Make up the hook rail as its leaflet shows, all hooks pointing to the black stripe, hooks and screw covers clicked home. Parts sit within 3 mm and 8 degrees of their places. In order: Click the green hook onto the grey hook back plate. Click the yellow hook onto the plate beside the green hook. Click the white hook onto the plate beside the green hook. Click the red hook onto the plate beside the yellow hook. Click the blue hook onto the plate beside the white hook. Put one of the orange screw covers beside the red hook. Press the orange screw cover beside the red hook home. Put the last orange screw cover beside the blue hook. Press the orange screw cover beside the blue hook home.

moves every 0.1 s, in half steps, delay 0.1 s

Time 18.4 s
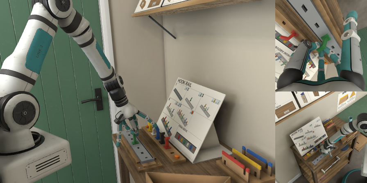C514 R491615524531595507472502596011t500487646i596469643m507512646r492512646l411471645e435476467

hold
R500498498t500511494i502499499m495492495r505492495
R500502498t500501500i501500500m500499500r500499500
Rt500499500m500501500r500501500
hold
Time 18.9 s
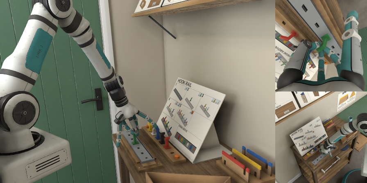C514 R491616524531595507472502596014t500485647i596469643m508512646r492513647l411471645e435477467

Rt500500499m500501499r500500499
Rt500499499i502499499m501501499r499501499l498500499
R501492496t500495499i505498497m504504500r496504500l494498497
R500484498502502500500t500490499i510496493m506506500r494507500l486495492
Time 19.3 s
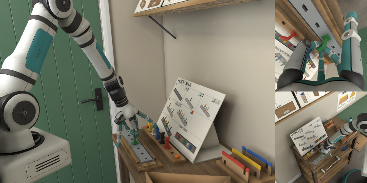C514 R491615524531595507472502596018t500483646i596469642m509514646r491514646l409471644e435476467

R500476500503512505500t500492501i513496490m505505501r495506501l484495490
R504472503505522507500t500496501i510497492l486495490
R509474514508534510500i505498496l489497492
R513476525511544515500i504499497l493498494
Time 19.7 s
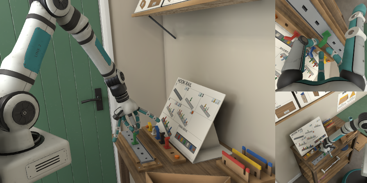C514 R492610526527596506488497599033t500475647i606466636m514519646r486520646l392465633e435475465

R517480536511548516500i504499497m501501500l496499496
R524484545511548516500i504499496l498499498
R528488555511548515500i504499496
R529492559513550515500i504498496
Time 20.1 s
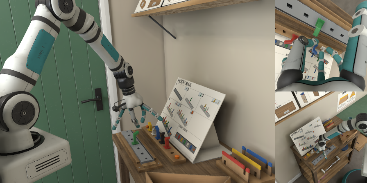C514 R496606537518598505525490596033t500475647i610465632m515520646r486520647l387463629e439479470

R530496563513550515500
R532500564513548517500
R530504563513548517500
R529506561513548515500
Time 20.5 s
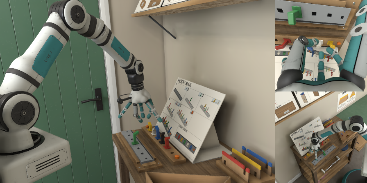C514 R503607551508599509561488578034t500475647i613463629m515520646r486520647l387463629e446488477

R527510556511548515500
R525514550513548515500
R521518539513548515500
R517520528514546513500
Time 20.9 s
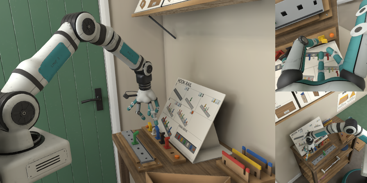C514 R508610563501599516586491550034t500475647i613463629m515520646r486520647l387463629e452498483

R509522516510538510500
R505522507509528508500
R502514500505516505500
R501506496
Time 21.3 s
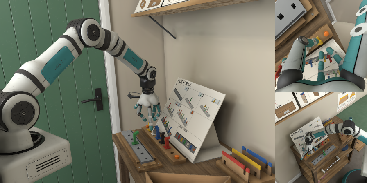C514 R509615566499598522596495529034t500475647i613463629m515520646r486520647l387463629e454501484

R499500496
hold
R500498498
hold
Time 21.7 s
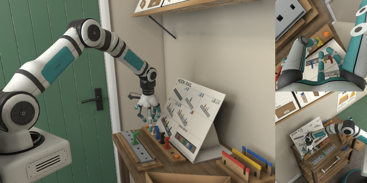C514 R509615566499598522596495529034t500475647i613463629m515520646r486520647l387463629e454501484

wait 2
R499500496t500504500m498498500r502497500
R498504498t500505500m497496500r503496500
R500512498t500505500r503496500
R501520496t500505500m497496500r503495500
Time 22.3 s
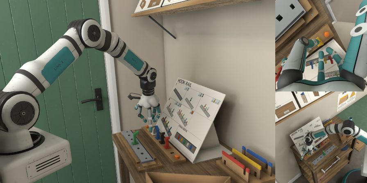C514 R509616566499598522596495529027t500479647i613463629m513518647r488518647l387463629e455502485

R501526496t500505500m497496500r503495500
R501524496t500505500m497496500r503495500
R500514498t500505500m497496500r503495500
R498506498t500502500m497496500r502497500
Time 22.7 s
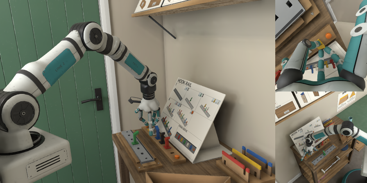C514 R509622566499598522596495529016t500485647i613463629m510514647r491513647l387463629e456505486

R499502496t500502499m499499499r501498499
Rt500505497i498501502m498496497r503496497l502501502
Rt500508495i494502505m497494495r504493495l506502505
R498496498t500509495m496493496r504492495
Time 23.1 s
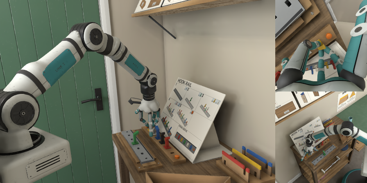C514 R509622566499598522596494529014t500486647i612463630m509513647r492512647l388464630e456505486

R499486496500504500500i494502505l506502505
R497476495500510500500i494502505l506502505
R494470491500526500500i494502505l506502505
R489470484500542500500i494502504l506502504
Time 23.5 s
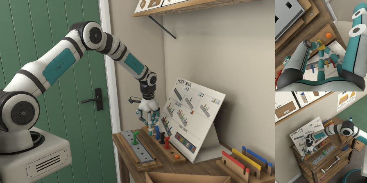C514 R509619566500598522597495523013t500486646i604466636m508512646r492512647l396466636e454501485

R481474474502550500500i494502504l506502504
R474478466502554500500i494502504l506502504
R470482457500554500500i493502504l507502504
R465486452500554502500
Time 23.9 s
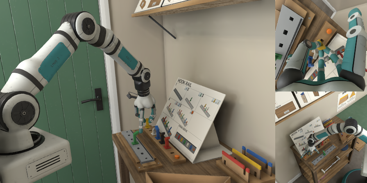C514 R504614560508597521599495484013t500486646i597468641m508512646r492512647l403468641e448492480

R461488449500556502500
R460490447500556502500i496502502m497494497r503492496l503501502
R460494447500556500500
R462498447500556500500
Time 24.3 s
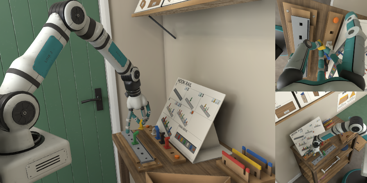C514 R496612549515598516584496445013t500486646i592470644m508512646r492512647l408470644e441484475

R465502452500556502500
R470504457500556502500i499500500r503492496l499500499
R476504467500554500500
R480506476500552500500
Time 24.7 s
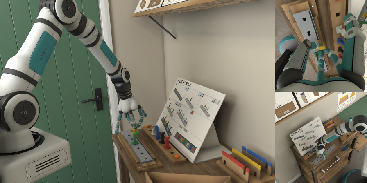C514 R489613539520598509554496416013t500486647i589471645m508512646r492511647l409470645e437480472

R489510484500542502500m498493497l502501501
R496512491500528502500
R499510496500514500500
R499506496
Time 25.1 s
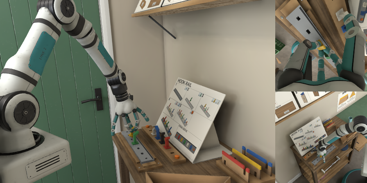C514 R487616536521598503529496404013t500486647i589471645m508512646r492511647l410471645e437481474

R498502498
hold
R500498498
hold
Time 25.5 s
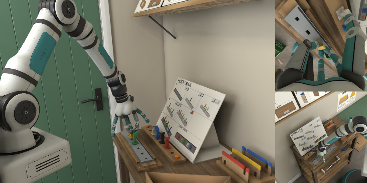C514 R487616536521598503529496404012t500486647i589471645m508512646r492511647l410471645e437481474

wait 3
R501498496
R499500494500496500500r502492496
R499502494
R501506496502496500500
R501510496
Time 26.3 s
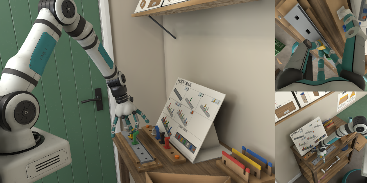C514 R487617536521598504531497405013t500486647i589471645m508512646r492511647l410471645e437481474

R499510496500500500500
R498506498
hold
R501498496
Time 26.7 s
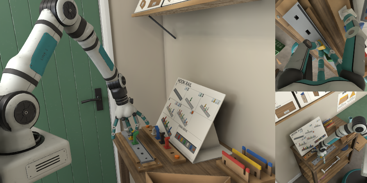C514 R487619536521598503531497405013t500486647i589471645m508512646r492511647l410471645e437482475

R501498496
hold
Rt500512493i501500500m497492495r503490495l499500499
R500502498t500518489i502499499m493487491r507485491l498499499
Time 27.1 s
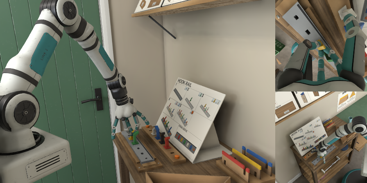C514 R487619536521598504531497405012t500486647i590471645m508512646r492511647l410471645e437482475

R500504498t500522485m491484488r509483488l499499499
R501510496i499500500r509483488
R499516496l501500500
R499518496t500521486m492484490r507483489
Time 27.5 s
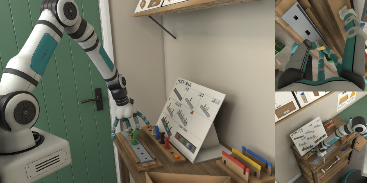C514 R487620536521598504531497405010t500487646i590471644m508511645r493511646l410470644e438483476

R499518496
R499512496m490485489r510484488l501501501
R501506496
R501498496
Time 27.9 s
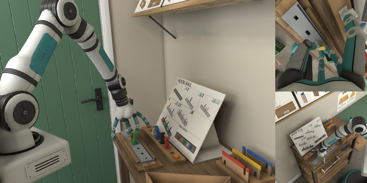C514 R487620536521598504531497405010t500487646i589471645m507512645r493511646l411471645e438483476

R501492496
R501490496
hold
R499494496
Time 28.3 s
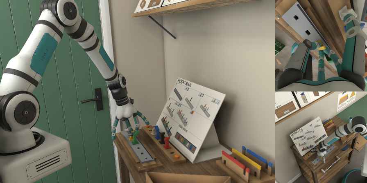C514 R487619536521598504531497405011t500487646i589471645m507512645r493511646l411471645e438482475

hold
hold
R500500498t500516490m493488492r508487491
R500502498t500506497m498496497r503495497
Rt500499500m500501500r500501500
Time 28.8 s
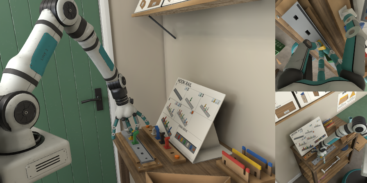C514 R487620536521598504531497405011t500487646i589471645m507512645r493511646l411471645e438483475

hold
Rm500500499r500500499
Rt500500499m501500499r499500499
R501492496t500497500i502500499m502502500r498502500l498499499
R501486496500498500500t500493500i509497496m505506501r495506500l491497495
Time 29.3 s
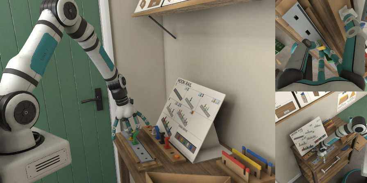C514 R487620536521598503531497405016t500484646i589471645m508514645r492513646l411471645e438482475

R500476498498490502500t500491500i513496493m506506501r494507500l487496492
R504472499493480503500i515495490l487496492
R511470504491466504500t500497501i512496491r497502501l487496491
R519474508489456506500i510497492r499501501l490497492
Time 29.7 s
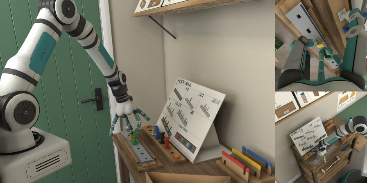C514 R488615536520598503542494409032t500475646i603466637m514520646r486520646l398467638e437481473

R526478511487452505500l492497493
R532482515486452507500i504499496
R537486520486450507500i503499498l497499497
R543492521487450505500
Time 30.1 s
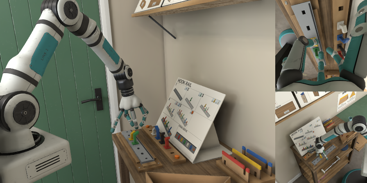C514 R493610540514599499572489431034t500475647i611464630m514520646r486520647l389464630e441484476

R545494521487450505500
R544496523487450505500
R544500523487450505500
R545504521487450505500
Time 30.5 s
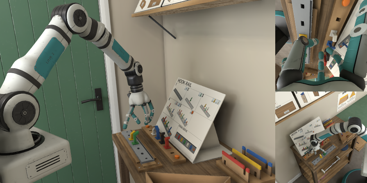C514 R503610545511599493593487465034t500475647i613463629m514520646r486520647l388464629e447492481

R541508518487452505500
R533512517487452505500
R526516513487450505500
R520518510487452505500
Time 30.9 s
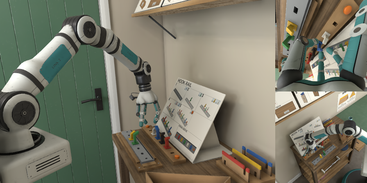C514 R511612550510599486599490503034t500475647i613463629m514520646r486520647l388464629e452502487

R513518505489462504500
R506518501493474503500
R502512498498486502500
R500504498
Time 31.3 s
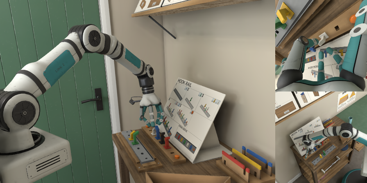C514 R514617551511598482596494529034t500475647i613463629m514520646r486520647l388464629e453507489

R501500496500500500500
hold
R500498498
hold
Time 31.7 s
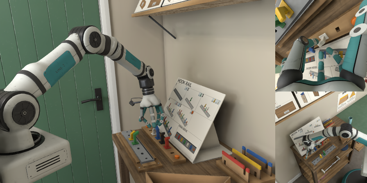C514 R514617551511598482595494529034t500475647i613463629m514520646r486520647l388464629e454507490

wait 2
R499500496t500505500m499498501r502497500
R499504496t500506500m498497501r503496500
R501512496t500506499m497496500r503495500
R501520496t500506500m496495500r503495500
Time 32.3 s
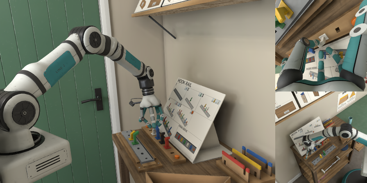C514 R514618551511598482595494529025t500481647i613463629m513518647r488517647l388464629e454508490

R499522496t500506500m496495500r503495500
R499516496t500505500m497495500r503495500
Rt500506499m496495499r504495499
R501502496t500502499m499498499r502498499
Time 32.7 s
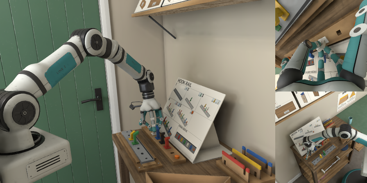C514 R514622551511598482595494529015t500486648i613463629m509513648r491513648l388464629e454510490

Rt500505497i499500501m497496497r503496497l500500501
Rt500508494i496501504m496493495r504493495l503501503
R500500498t500510494i494502506l506502505
R500494498500498500500t500509495i493502506l506502505
R499480496500494500500i492502506l506502505
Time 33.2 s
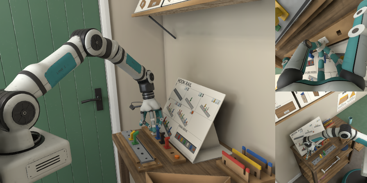C514 R514622551511598482595494529013t500486646i608465633m509513646r491512646l392465633e454510491

R497464493500488500500i494502505l506502505
R495444487500474500500l506502504
R490432478500460500500i499501500r503493496l506502504
R484430466500452500500l507502504
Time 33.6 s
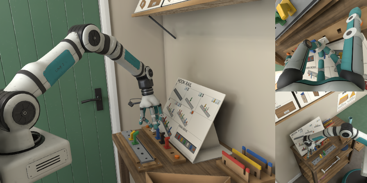C514 R513613549514598484590494543013t500486646i600467640m508513646r491512646l399467638e451500486

R478440455500446502500i498501501l507502504
R473452444498444502500i494502503l507502504
R470462437498446502500i493502504m497494497l506502503
R467476432500446502500l505502503
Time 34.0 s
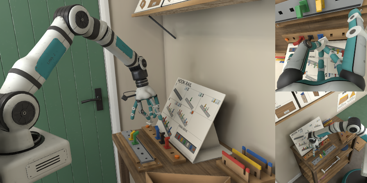C514 R508602539519598490565495576013t500486646i596469642m508512646r491512646l406470643e443484474

R465488428500446500500i495501502l504501502
R465500428498446500500
R467510430498446502500
R472522437500446502500
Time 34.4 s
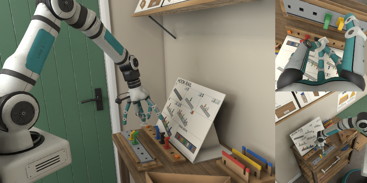C514 R501600524522598498529496596013t500486646i590471645m509513646r491512646l411471645e437474462

R474532444500446502500
R479542453498446502500
R485550464498448500500m498493496r502493496
R490548478500460500500
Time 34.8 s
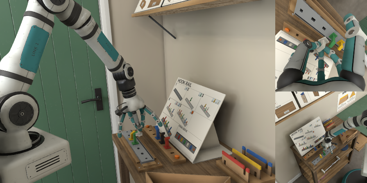C514 R496608514520598506488496599013t500486646i589471645m509513646r491512646l411471645e437473459

R494538489500472500500
R499524494500486500500
R499512496
R498502498500500500500
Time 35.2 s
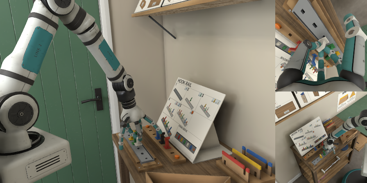C514 R495616512518598509471497596013t500486646i589471645m509512646r491512646l411471645e440475460

R498498498
hold
hold
Rm498494498r502493497
hold
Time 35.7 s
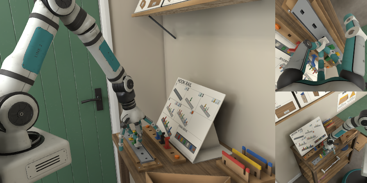C514 R494616512518598509471497596013t500486646i589471645m509512646r491512646l411471645e439475460

hold
hold
hold
R501498496498500500500
R501500496496500499500
